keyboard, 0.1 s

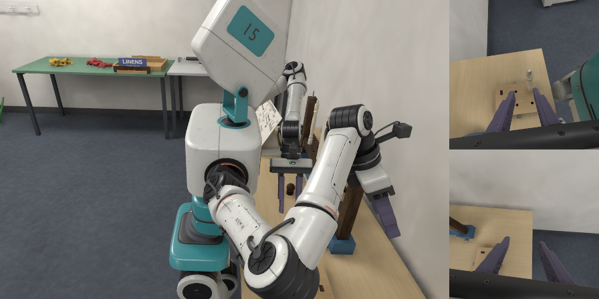R 366 441 488, 50 87 -5, -9 0 -100, 65. L 228 630 735, 0 87 -50, -100 0 1, 41. Base. Camera 958, 1 49 87, 100 -3 0

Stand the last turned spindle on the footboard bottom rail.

L> a6 f7 s11
